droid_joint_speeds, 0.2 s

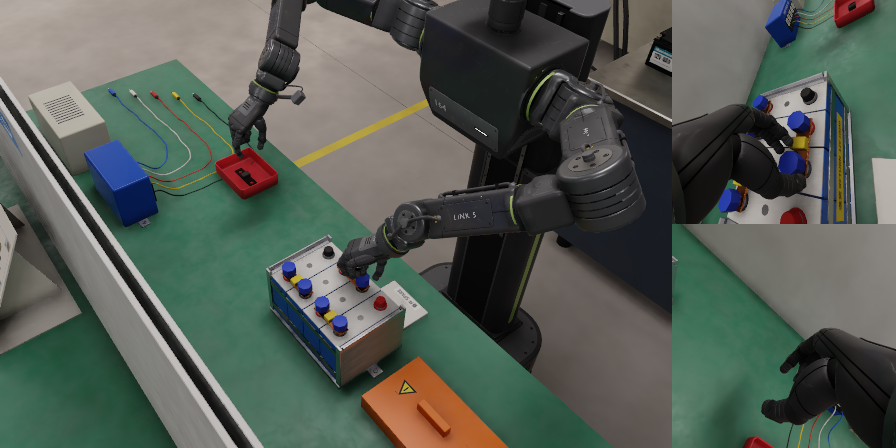R joints 113 77 -121 129 -124 59 -118, 467 -285 217, 0 0 -100, 100 1 0, 22, tips 12 15 105, 13 63 105, 5 36 62, -8 34 55, -18 33 50. L joints 115 41 -138 120 63 -23 42, 457 101 158, -2 1 -100, -62 78 2, 33, tips 13 -17 105, 20 -62 105, 5 -62 105, -8 -33 53, -18 -33 48. Torso joints 710. Base. Camera 959 684 1055, -42 -57 -71, -80 60 0

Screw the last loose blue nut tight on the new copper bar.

[0.01, 0.01, 0.00, 0.00, 0.01, 0.00, -0.02, 0.72, 0.000, 0.000, 0.000, 0.000, 0.000, 0.000, 0.000, 0.000, 0.000, 0.000, 0.000, 0.000, 0.000, 0.000, 0.000, -0.64, -0.10, 0.80, 0.35, -0.84, -1.97, 2.34, 0.60, 0.000, 0.000, 0.000, 0.000, 0.000, 0.000, 0.000, 0.000, 0.000, 0.000, 0.000, 0.000, -0.001, 0.000, 0.005, -0.004, 0.000, 0.000, 0.00]
